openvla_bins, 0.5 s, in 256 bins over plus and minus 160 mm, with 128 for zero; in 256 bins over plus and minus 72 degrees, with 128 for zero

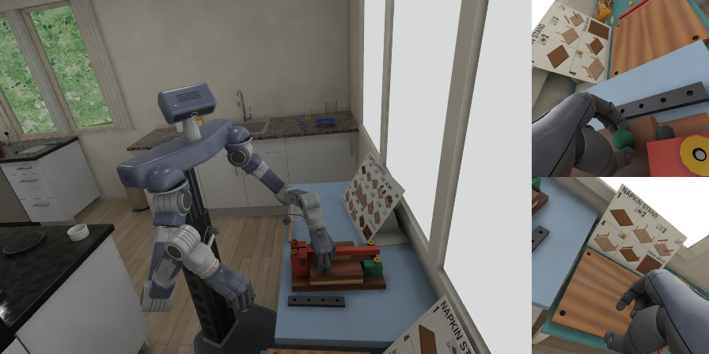R -68 344 801, 13 89 43, 94 3 -34, 18, tips 15 24 125, 16 69 125, 7 44 74, -10 40 66, -22 39 59. L 202 325 1099, 13 89 44, -25 -40 88, 22, tips 15 -33 124, 24 -69 126, 5 -71 126, -10 -41 64, -21 -40 57. Base. Camera 887, -13 -89 -43

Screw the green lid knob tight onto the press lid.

128 128 128 128 128 128 47 128 128 128 128 128 128 128 128 128 128 128 128 128 128 128 127 128 127 122 90 109 16 128 123 126 128 133 127 129 130 127 128 128 126 128 128 127 128 128 128
